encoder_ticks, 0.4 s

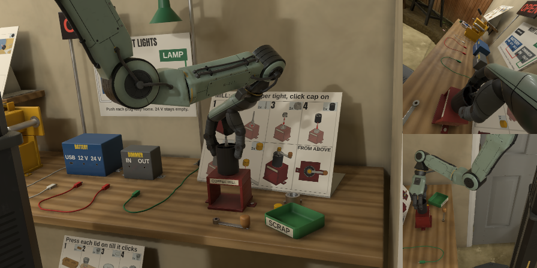R joints 23 16 80 36 -108 -104, 516 -67 155, 0 1 -100, 2 100 1, 51, tips 21 20 149, 31 90 150, 8 90 150, -14 51 67. Torso joints 830. Camera -367 -731 494, 74 63 -25, 63 -77 -8
2309,2230,2960,2463,820,866,51,21,20,149,31,90,150,8,90,150,-14,51,67,830

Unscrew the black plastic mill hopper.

2308,2232,2959,2460,820,870,59,21,15,149,32,95,150,8,95,150,-14,51,69,830
